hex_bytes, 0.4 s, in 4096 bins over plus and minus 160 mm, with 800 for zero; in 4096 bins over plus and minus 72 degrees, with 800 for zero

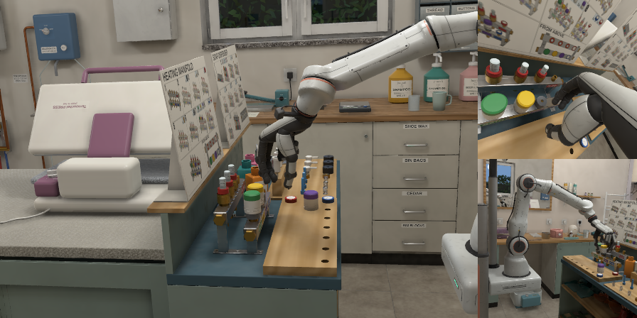R 84 433 1446, -1 100 0, -59 0 81, 50, tips 21 31 176, 34 102 178, 8 102 178, -14 58 88, -31 56 79. Base. Camera 1435, -1 25 97, 100 5 0

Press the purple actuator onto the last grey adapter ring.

3238859467FD80A80EA208008008008008008008008008008017FF81F7FE80880F800800800
